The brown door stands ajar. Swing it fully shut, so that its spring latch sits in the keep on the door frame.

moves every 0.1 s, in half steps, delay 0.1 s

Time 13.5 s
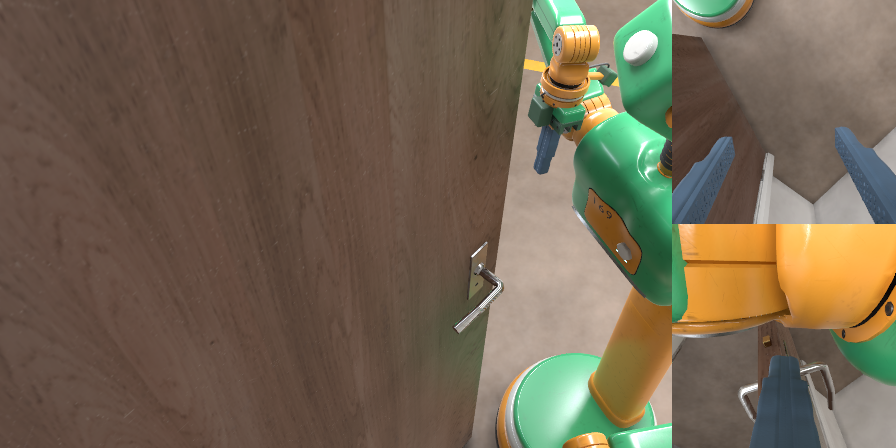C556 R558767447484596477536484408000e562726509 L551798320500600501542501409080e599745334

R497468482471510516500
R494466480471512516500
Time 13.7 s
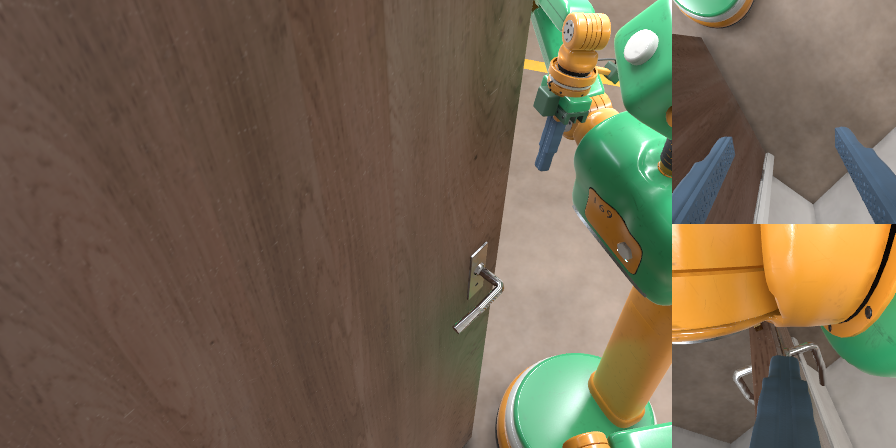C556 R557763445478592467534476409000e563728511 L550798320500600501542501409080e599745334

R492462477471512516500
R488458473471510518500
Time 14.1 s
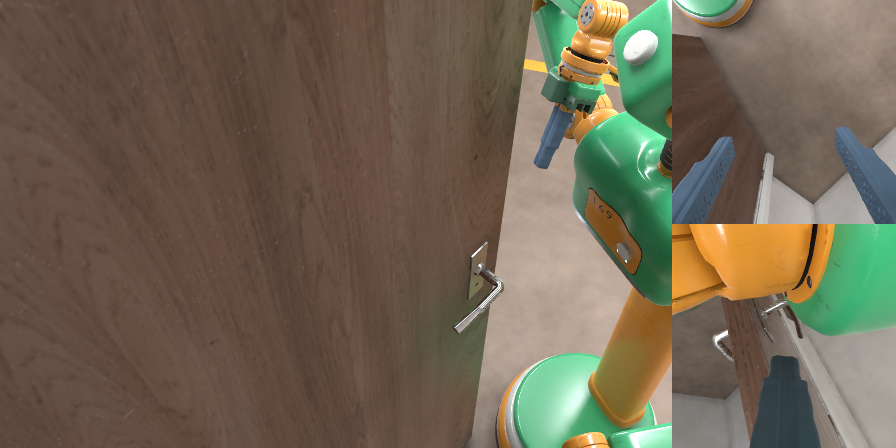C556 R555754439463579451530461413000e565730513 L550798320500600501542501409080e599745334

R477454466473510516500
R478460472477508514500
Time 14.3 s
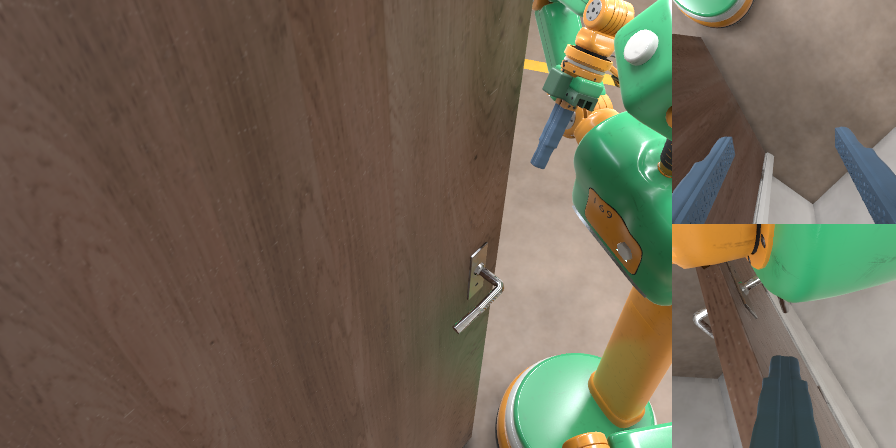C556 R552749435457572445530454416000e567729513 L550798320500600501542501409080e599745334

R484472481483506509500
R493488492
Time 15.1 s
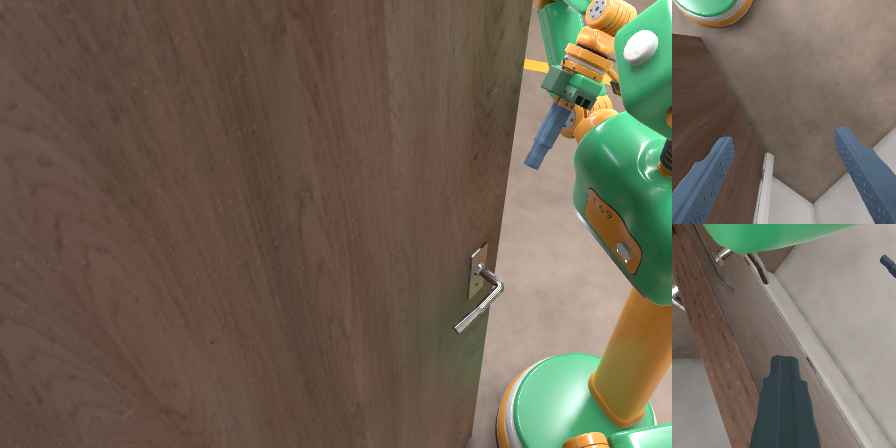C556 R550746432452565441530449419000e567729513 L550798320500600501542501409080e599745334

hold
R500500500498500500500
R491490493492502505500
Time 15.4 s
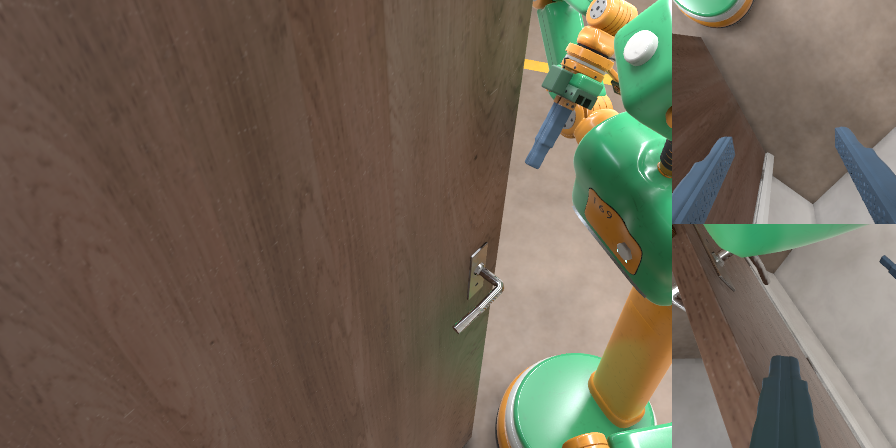C556 R550746433452565441530449419000e567729513 L550798320500600501542501409080e599745334

R481478487489504509500
R471472486485506509500
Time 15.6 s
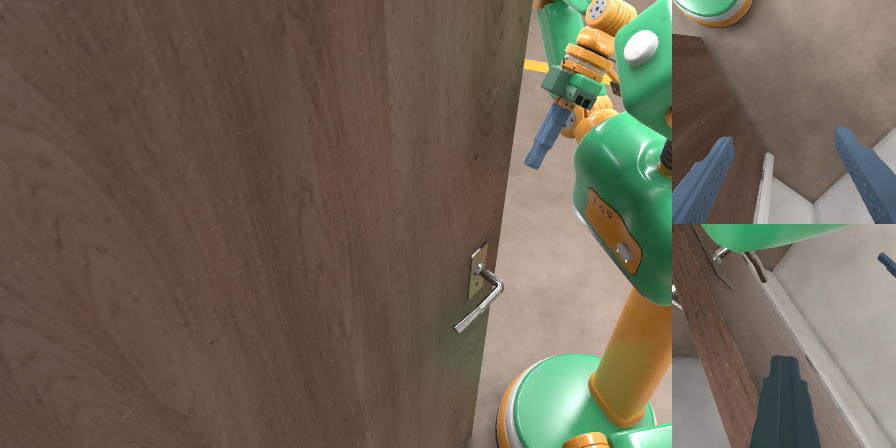C556 R548744431450562440530447421000e567729513 L550798320500600501542501409080e599745334

R467474489483506509500
R468484501487508509500
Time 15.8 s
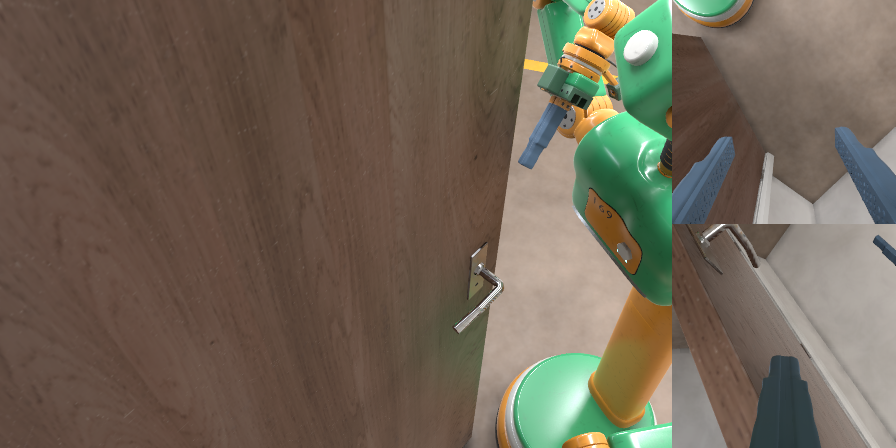C556 R545741430447558437530444423000e566729513 L550798320500600501542501409080e599745334

R469492516495510508500
R464496533503514508500
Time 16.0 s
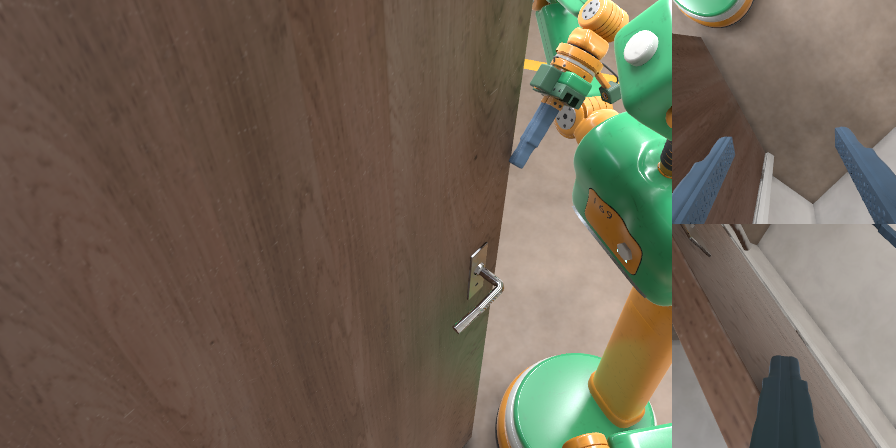C556 R541740430444553437529442424000e566731514 L550798320500600501542501409080e599745334

R454498548507520508500
R439500561509528509500
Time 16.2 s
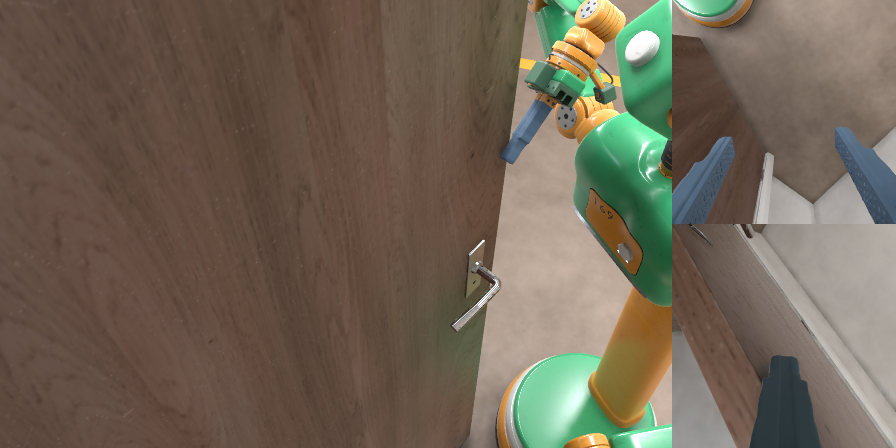C556 R538740433439553441527444422000e565732514 L551798319500600501542501409080e599745334

R431502568509530509500
R427502568511530509500
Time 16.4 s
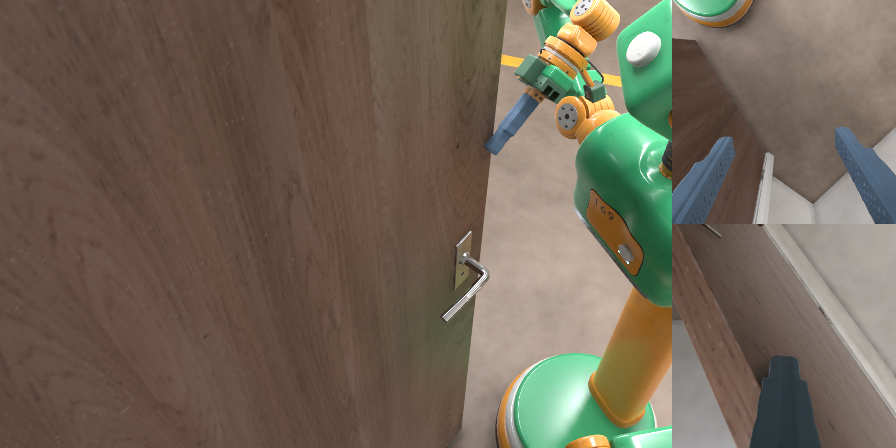C556 R531740439431553450520447418000e564734515 L551799319500600501542501409080e599745334

R427500564511530509500
R427500560511528509500
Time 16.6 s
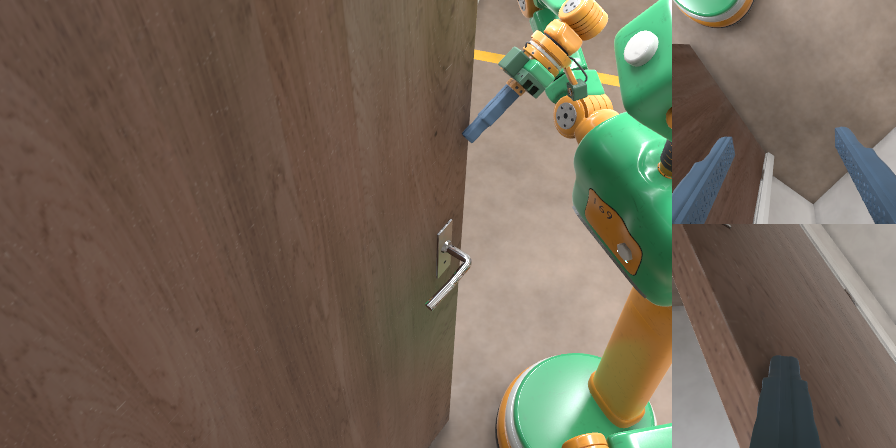C556 R522740446425552459513451414000e562735515 L550798320500600501542501409080e599745334

R426500556509526509500
R424500554509524509500
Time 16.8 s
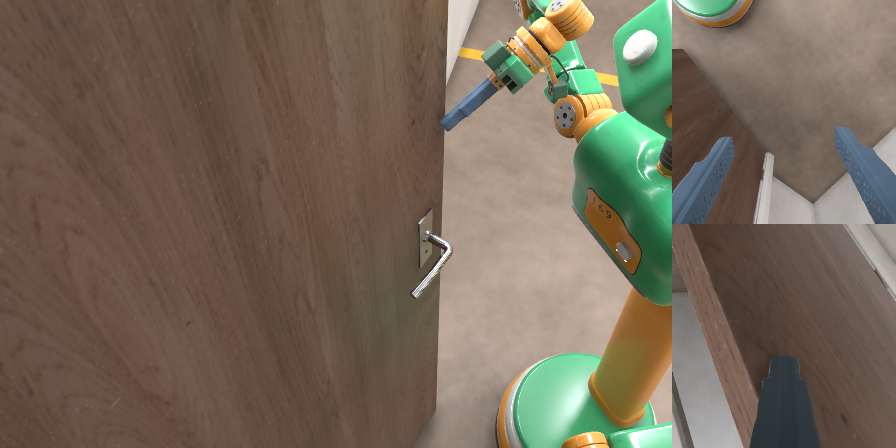C556 R514740453420551468506454412000e560737515 L550798320500600501542501409080e599745334

R422500552509522507500
R420500553506518506500
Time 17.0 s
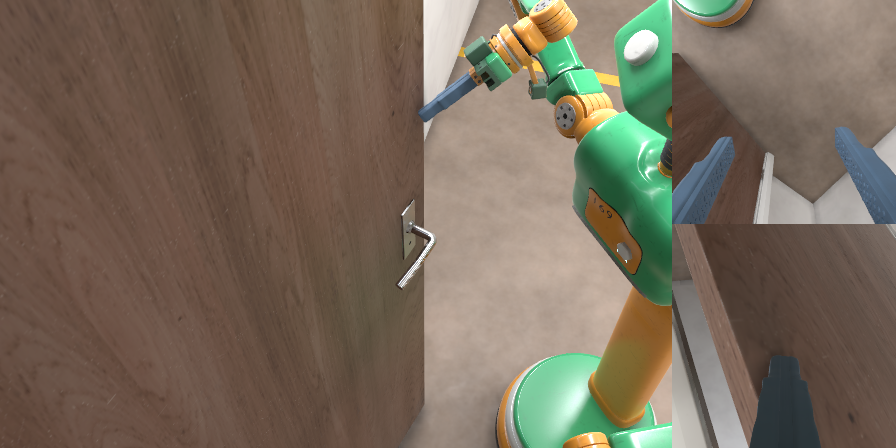C556 R506740458417550476500457410000e558738515 L551798320500600501542501409080e599745334

R420500550504514506500
R421500544504512506500
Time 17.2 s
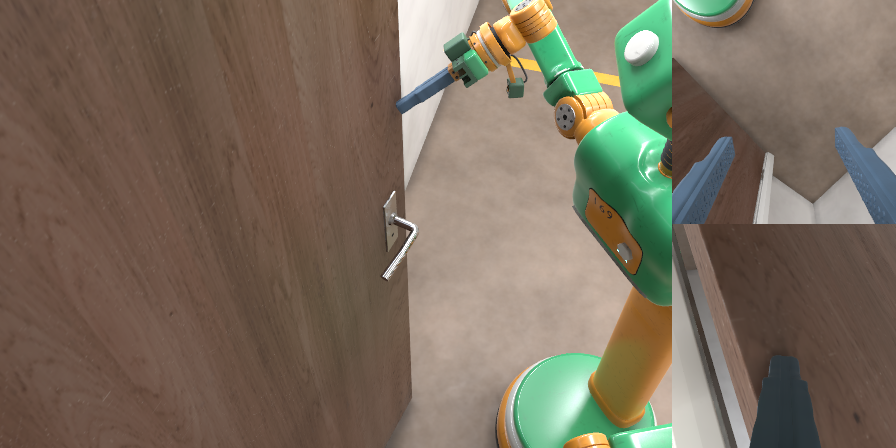C556 R497740463415549482495458409000e556741515 L550798320500600501542501409080e599745334

R429500540504510504500
R438498533502506504500
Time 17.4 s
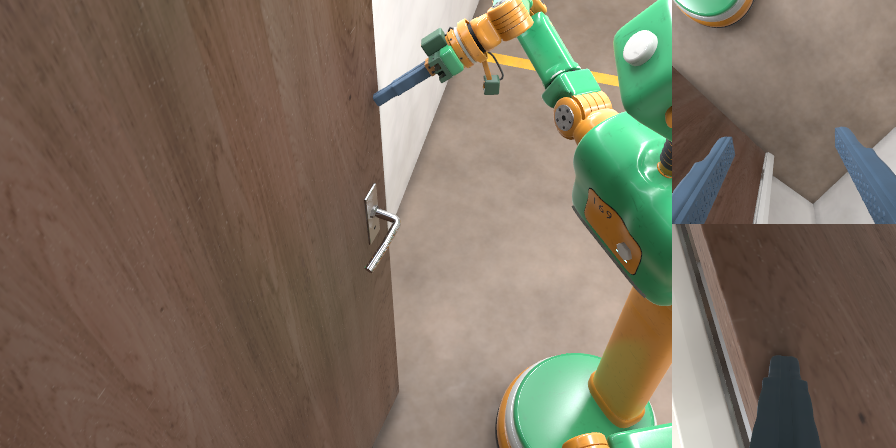C556 R488740468414549486492460409000e555741515 L550798320500600501542501409080e599745334

R446498526
R457498519
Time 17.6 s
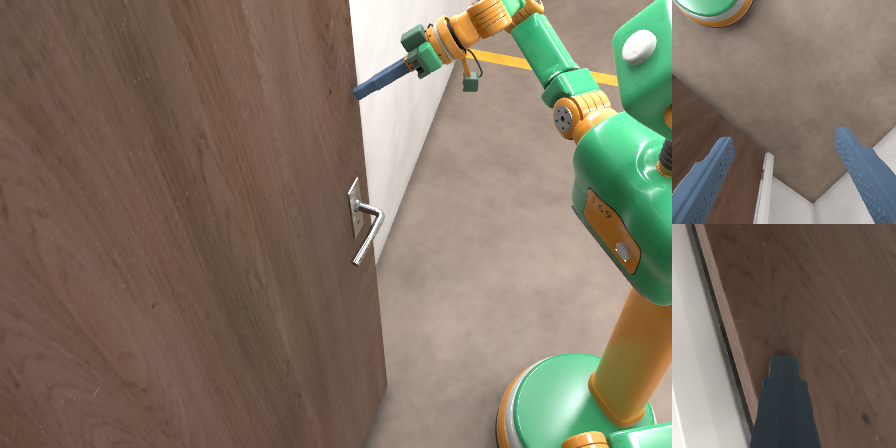C556 R482740471413548487491460409000e554742515 L550798320500600501542501409080e600745334

R465498517
R469498514
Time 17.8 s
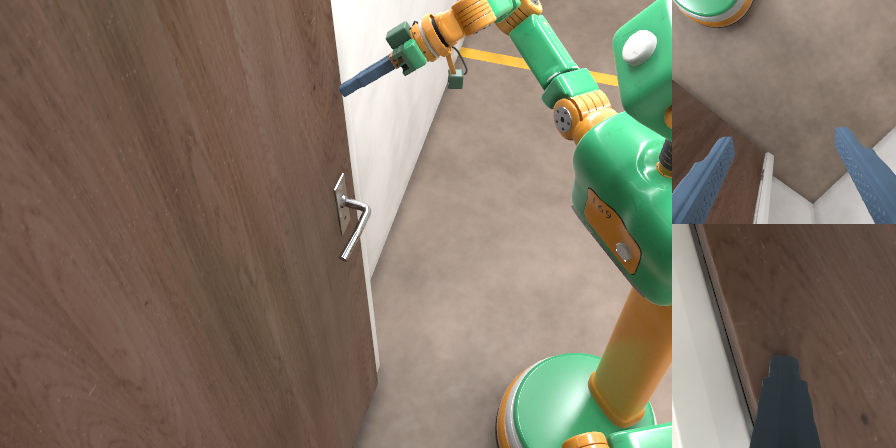C556 R477740473413548488491460409000e553742514 L550798320500600501542501409080e600745334

R471500512
R471498512
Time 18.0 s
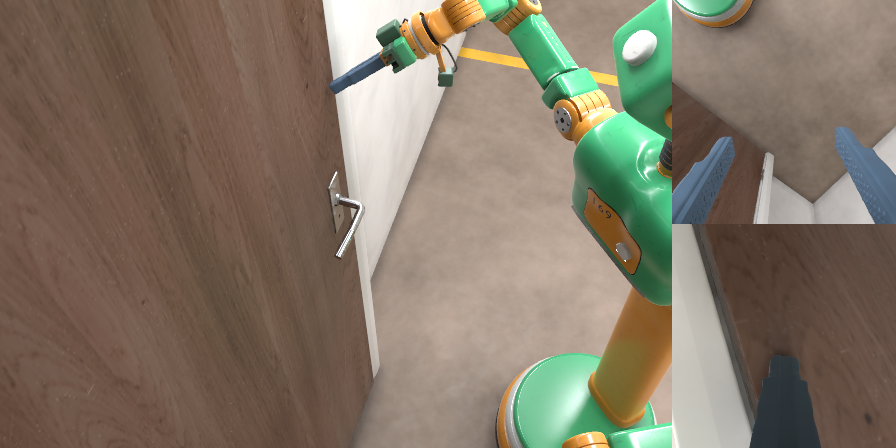C556 R474740474413548487491460409000e553741514 L551798320500600501542501409080e599745334

R463498515
R467498513
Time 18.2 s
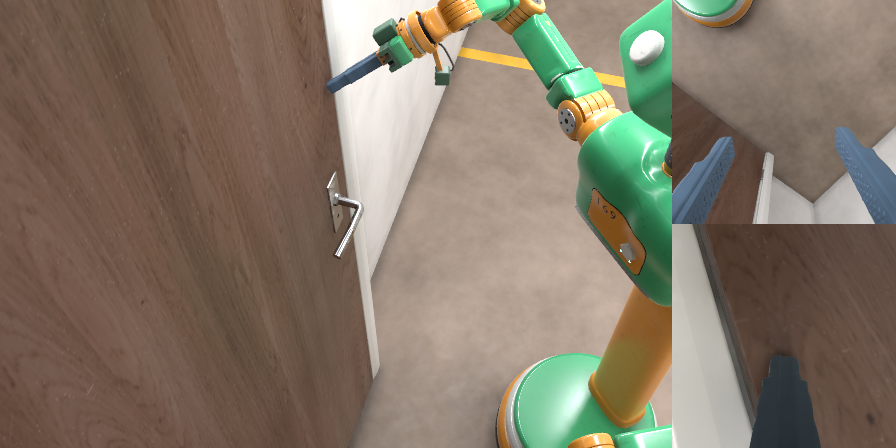C556 R473740475413548487491460409000e552740513 L552798319500600501542501409080e599745334

hold
hold
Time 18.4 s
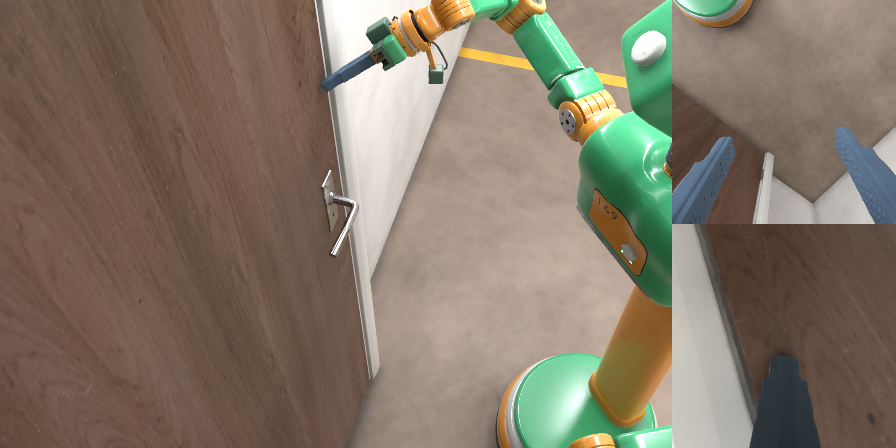C556 R470740476413548487491460409000e552740513 L551798320500600501542501409080e599744334

hold
R512500497
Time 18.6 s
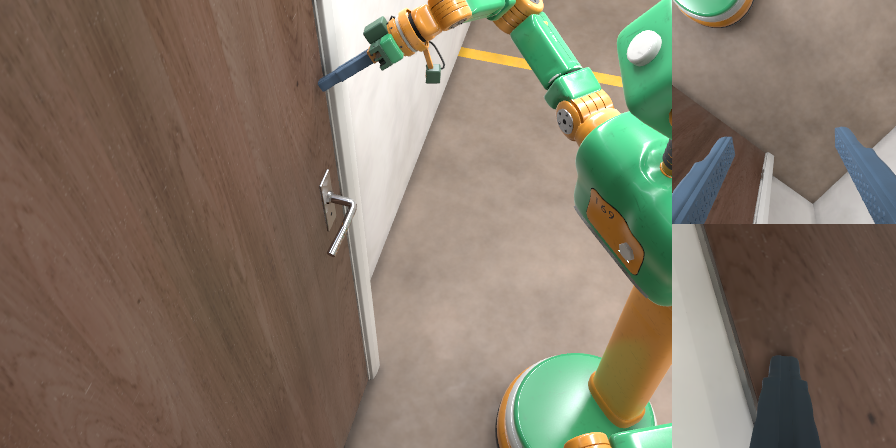C556 R470740476413548488491460409000e552740513 L551798320500600501542501409080e599745334

R533500489500500502540e500514506
R558498477500500502540e502514506
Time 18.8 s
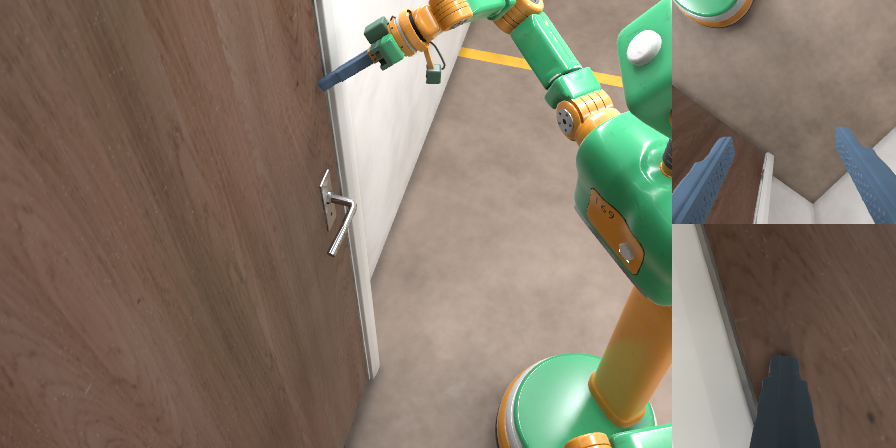C556 R472740475413548488491460409000e553741514 L550798320500600501542501409080e599744334

R580496470500500500540
R588496465500498500540
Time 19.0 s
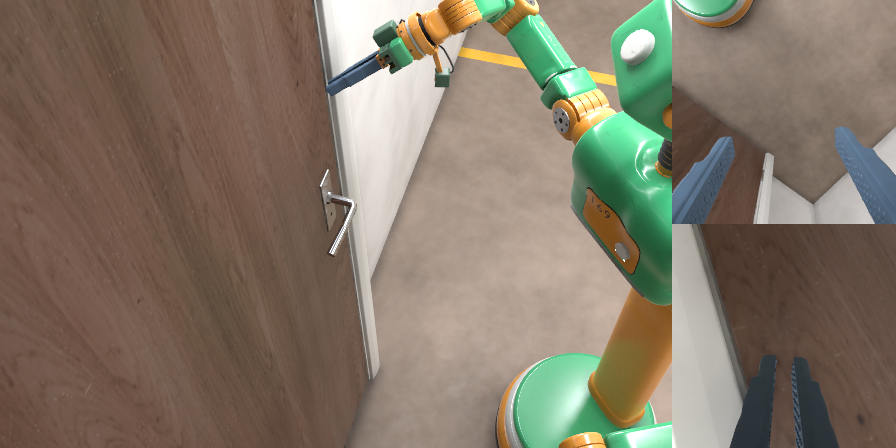C556 R478740472413547488491460409034e553742515 L550799320501600501542500409080e599745334

R580498466498496498539 L506498500
R560500471498494498500
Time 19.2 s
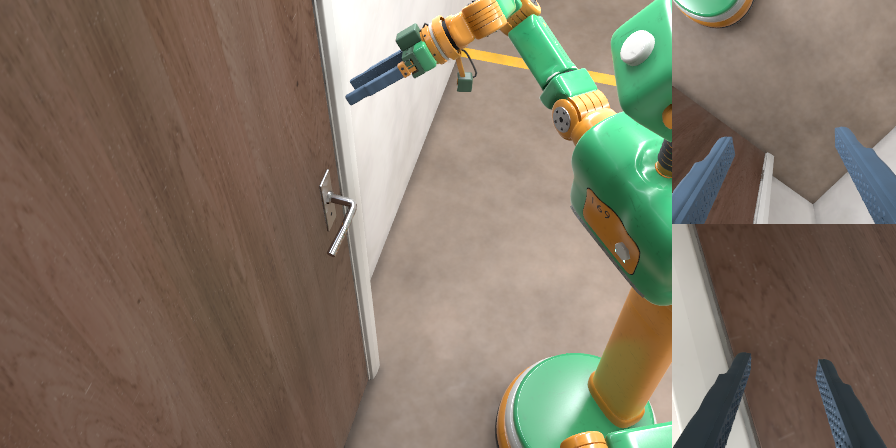C556 R487740469413547488492460409073e554742515 L551798320500600501542501409080e600745334

R539502481
R519502490500496496500
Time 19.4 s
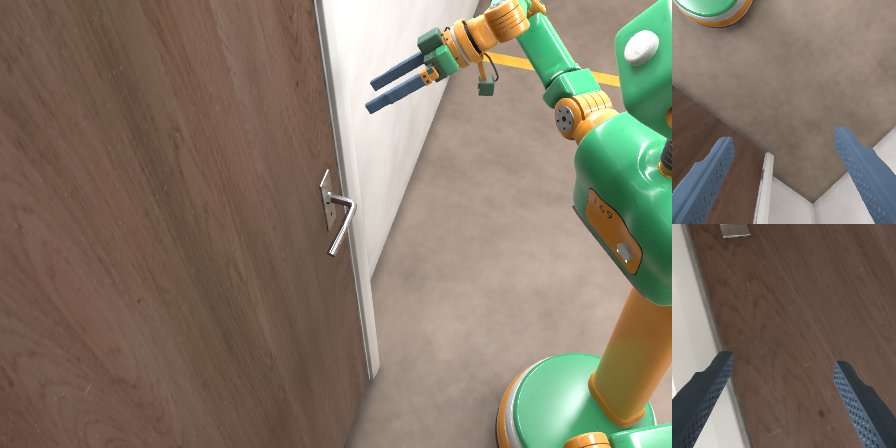C556 R492740466413547486493459409080e555741515 L551798320500600501542501409080e599745334

hold
R506500500
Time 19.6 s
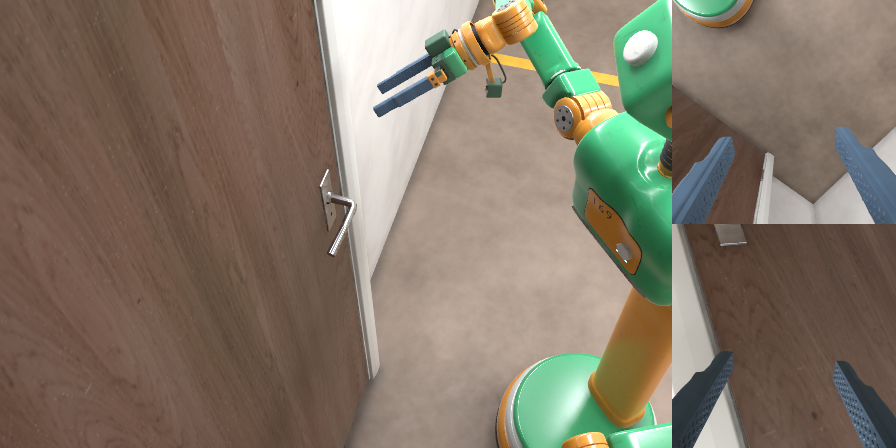C556 R493740465414548485493459409080e556740515 L550798320500600501542501409080e599745334

hold
R504500502
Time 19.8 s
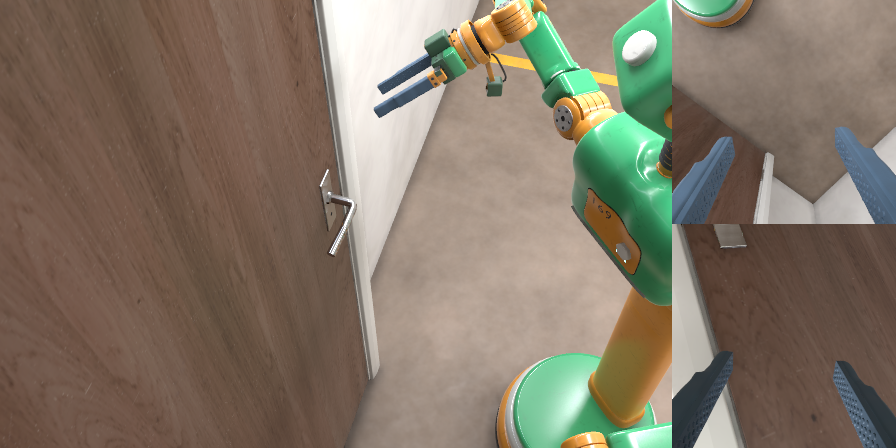C556 R494740465414548485494459409080e556740515 L550798320500600501542501409080e599745334

hold
hold
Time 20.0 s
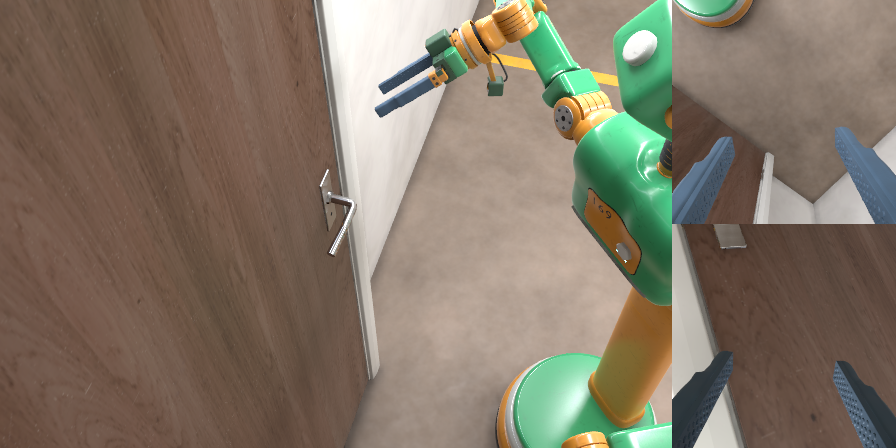C556 R494740465414548485494459409080e556741515 L550798320500600501542501409080e599745334

hold
hold
hold
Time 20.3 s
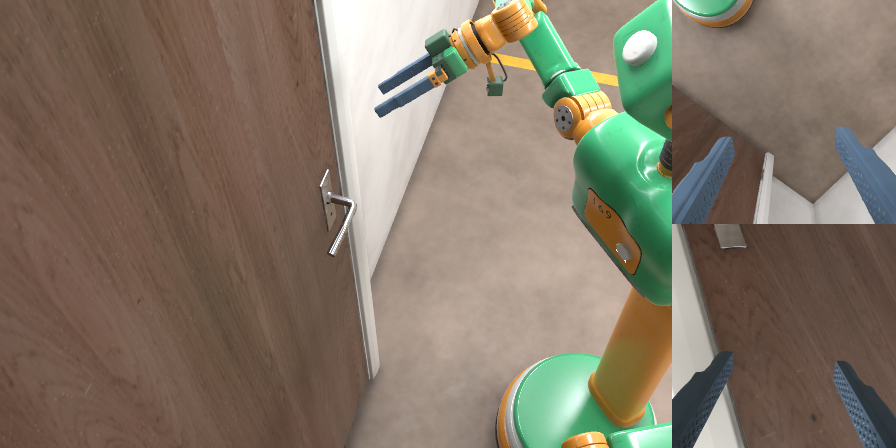C556 R494740465414548485494459409080e556741515 L550798320500600501542501409080e599745334

L504500502
hold
hold
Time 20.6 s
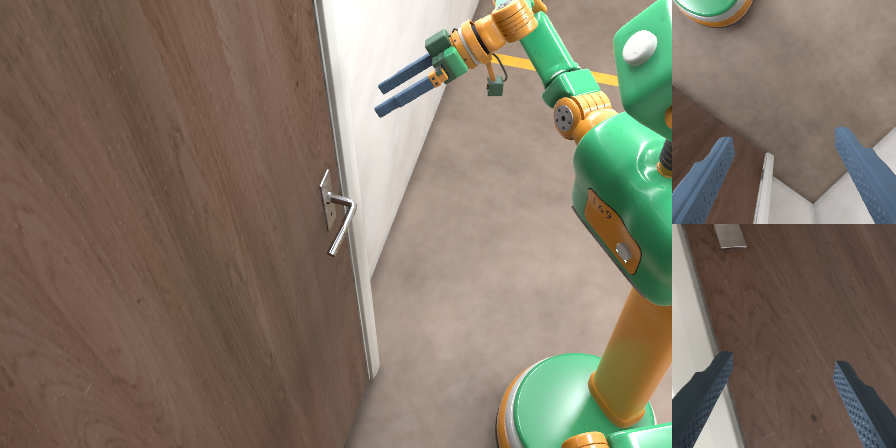C556 R494740465414548485494459409080e556741515 L550798320500600501542501409080e599745334

hold
hold
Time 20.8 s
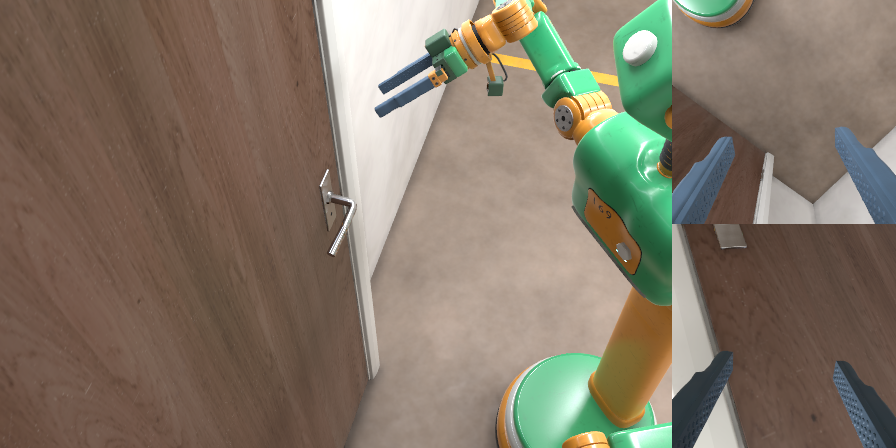C556 R494740465414548485494459409080e556741515 L550798320500600501542501409080e599745334

hold
hold
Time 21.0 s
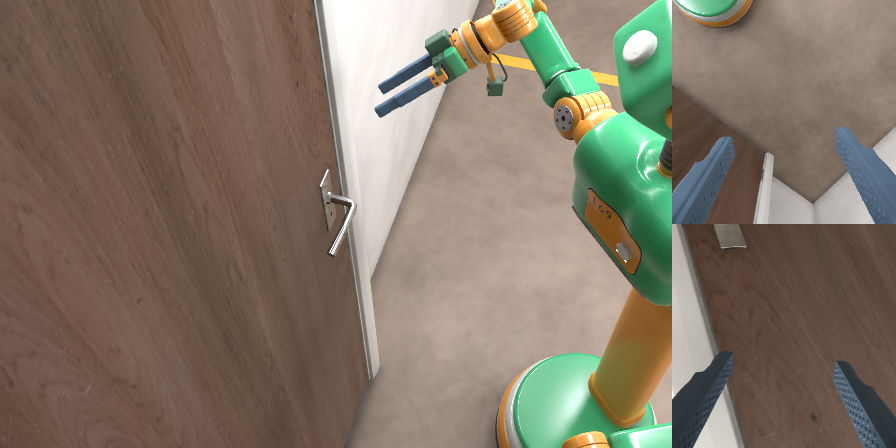C556 R494740465414548485494459409080e556741515 L550798320500600501542501409080e599745334

done
